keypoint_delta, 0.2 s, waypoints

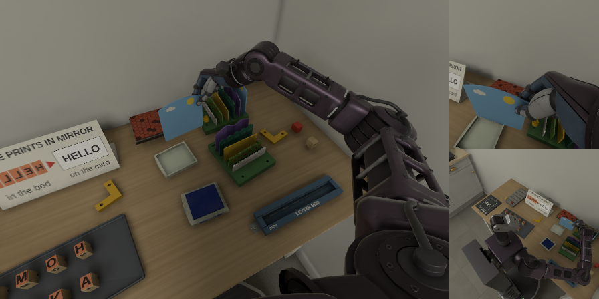R -71 376 452, -52 81 -25, -48 -4 87, 0, tips 12 33 105, 20 43 105, 4 44 105, -9 36 47, -19 35 42. Base. Camera 553, 0 79 61, 100 0 0

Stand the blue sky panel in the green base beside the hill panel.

R544505518497497494497497494t503515494i497492496m500494497r500500500l500500500 B500500500
